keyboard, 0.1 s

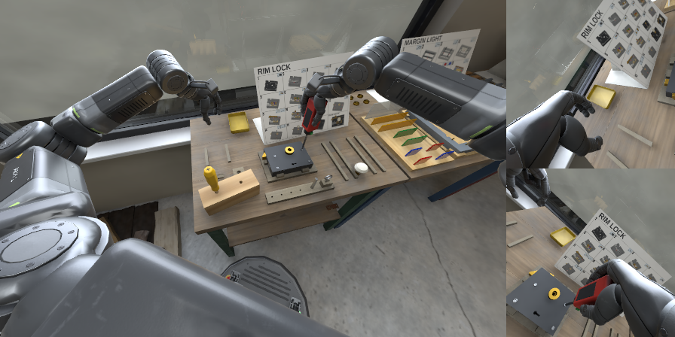R 172 352 450, 0 100 0, -34 0 94, 36, tips 12 19 124, 19 69 125, 5 70 126, -12 71 122, -27 67 109. L -154 385 508, 0 100 0, -35 0 -94, 46, tips 15 -17 124, 23 -77 125, 6 -77 126, -10 -40 66, -22 -39 59. Base. Head 21 51. Camera 558, -2 81 58, 100 2 0

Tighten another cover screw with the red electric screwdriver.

R> r2 x15 thumb 1 0 0
